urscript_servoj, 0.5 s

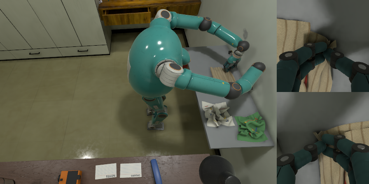R joints 81 34 -70 61 -99 83 45, 572 -135 853, -1 0 -100, -100 3 1, 0, tips 0 -4 142, 12 6 145, -12 5 145. L joints 82 25 -69 60 -101 84 55, 554 54 852, 0 -2 -100, 100 8 -1, 0, tips 0 9 145, 12 -2 145, -12 -3 147. Torso joints 483. Base. Camera -124 -741 1840, -3 53 -85, 100 -2 -5
servoj([1.4117, 0.5896, -1.2260, 1.0603, -1.7211, 1.4536, 0.7778]) # right
rq_move(255) # right
set_thumb([0.000, -0.004, 0.142]) # right
set_index([0.012, 0.006, 0.145]) # right
set_middle([-0.012, 0.005, 0.145]) # right
servoj([1.4360, 0.4421, -1.2097, 1.0420, -1.7597, 1.4644, 0.9515]) # left
rq_move(255) # left
set_thumb([0.000, 0.009, 0.145]) # left
set_index([0.012, -0.002, 0.145]) # left
set_middle([-0.012, -0.003, 0.147]) # left
set_torso([0.483])
set_base([0.000, 0.000, 0.0000])

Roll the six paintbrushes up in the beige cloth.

servoj([1.4114, 0.5891, -1.2261, 1.0595, -1.7210, 1.4535, 0.7775]) # right
set_thumb([0.000, 0.009, 0.135]) # right
set_index([0.012, -0.007, 0.139]) # right
set_middle([-0.012, -0.006, 0.139]) # right
servoj([1.4564, 0.4013, -1.2132, 0.9289, -1.7525, 1.4490, 0.7977]) # left
rq_move(254) # left
set_thumb([0.000, -0.010, 0.135]) # left
set_index([0.012, 0.012, 0.139]) # left
set_middle([-0.012, 0.014, 0.138]) # left
